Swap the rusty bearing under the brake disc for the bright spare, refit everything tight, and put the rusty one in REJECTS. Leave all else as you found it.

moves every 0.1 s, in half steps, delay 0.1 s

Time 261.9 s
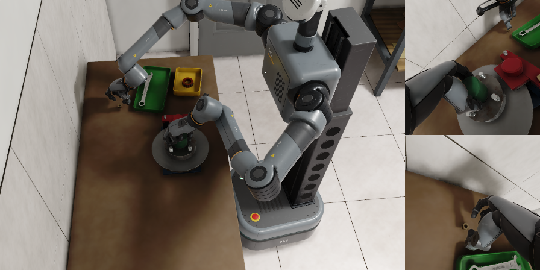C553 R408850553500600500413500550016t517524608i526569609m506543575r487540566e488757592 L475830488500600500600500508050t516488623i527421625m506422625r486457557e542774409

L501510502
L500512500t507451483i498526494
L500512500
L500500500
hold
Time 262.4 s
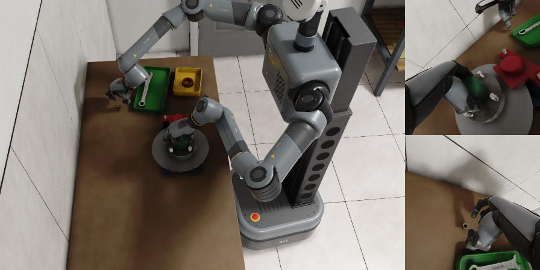C553 R408850553499600500413499550016t517524608i526569609m506543575r487540566e488757592 L475832488499600500600501507050t516488623i527421625m506422624r486457557e542776409

hold
hold
hold
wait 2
L500504500
L500508500
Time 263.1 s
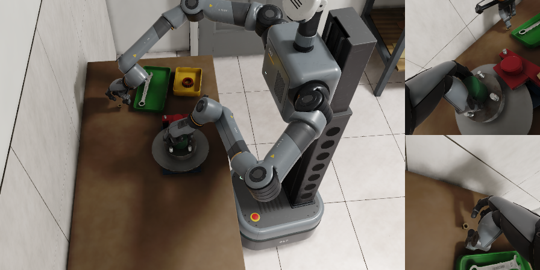C553 R408850553500600500413500550016t517524608i526569609m506543575r487540566e488757592 L475832488500600500600500508050t517488624i527421625m506422624r486457557e542775409

L500512500
L500518500
L502522499
L502526499
L499528498t505450483m500524492
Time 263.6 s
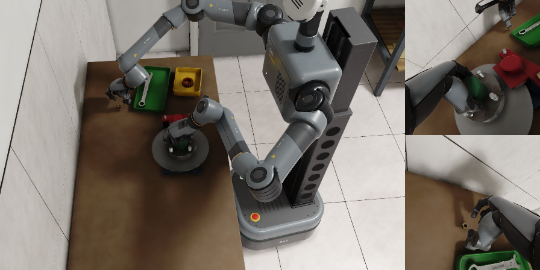C553 R408849553499600500413499550016t517524608i526569609m506543575r487540566e488757591 L475832488499600500600501507050t517488623i526421625m506422624r486457557e542776409

L500534500
L502538499
L500542497
L500546497
L502550499
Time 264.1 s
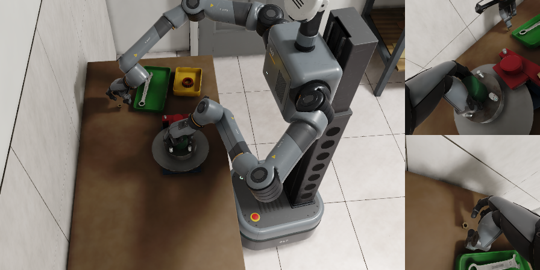C553 R409849553499600500413499550016t517524608i526569609m506543575r487540566e488757591 L475833489497600500600503508050t515489623i526422624m506423623r486457557e542777409

L502552499
L493504498500500500500
hold
L493508500500500500500
hold
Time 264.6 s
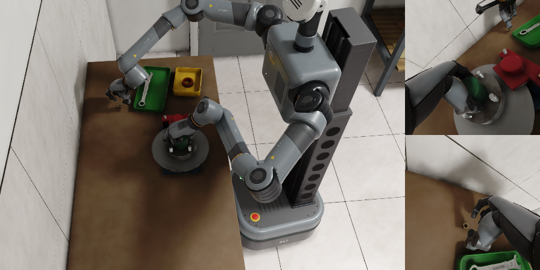C553 R408850553500600500413500550016t517524608i526569609m506543575r487540566e488758592 L475833489497600500600503508050t515491623i526423624m506425623r486457557e542778409

hold
hold
R492524503 L496506501t505455487i498520495m500519494
R489542506 Lt502480498i499508499m500508498
R492544503 L496504501t500501500i500499500m500500501
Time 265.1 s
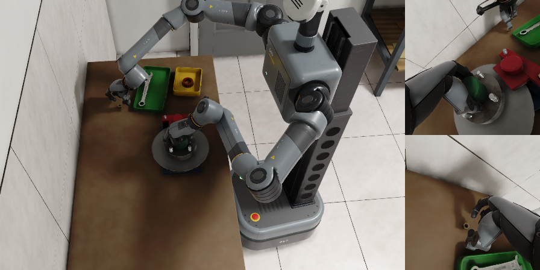C553 R407852554500600500414500550016t517524608i526569609m506543575r487540566e488758591 L475833489497600500600503508051t515491623i526423624m506424623r486457557e542778409

R496534501 L497502500t500501500m500499500
R498520501 L497500500t500501500i500498500m500498500
L497494500i500497500m500497500
L500474500t500502500i500495500m500495500
L500452500t502504499i501490500m500490500r500502504
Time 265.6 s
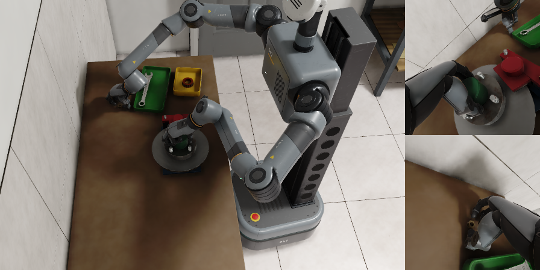C553 R407858554500600500413500550016t517524608i526569609m506543575r487540566e487763589 L474832489498600500600502508058t515496623i527421624m506422624r486457557e542777409

L498436497t502508500i501486501m500485501r500503506e497462492
L496432488t502505500i501490500m500489501r500502507
L484444452t501501501i500496500r500500506
L472468411500500497500r500500504
L464490387t500497501
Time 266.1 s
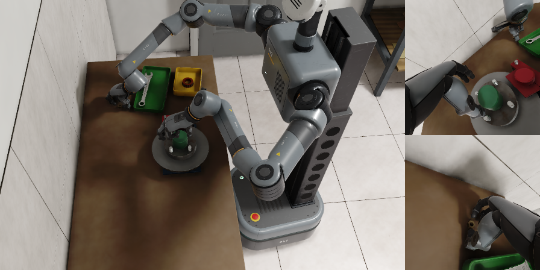C553 R406858554500600500413500550016t517524608i526569609m506543575r487540566e487763589 L472817482498600500600502508077t517501623i528408625m506408625r487459565e544768406

L462502381t500498500e560468467
L462508378499498498500r500500501
L462508378
L462510381
L462508381
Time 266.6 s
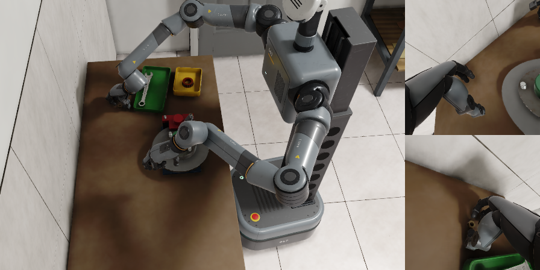C553 R406858554500600500413500550016t517524608i526569609m506543575r487540566e487763589 L461817449500600500600500508075t517499624i528408625m506408625r487460567e559761398

L468508396
L473506412499498498500
L479504440
L486500463500500500500
L493500480
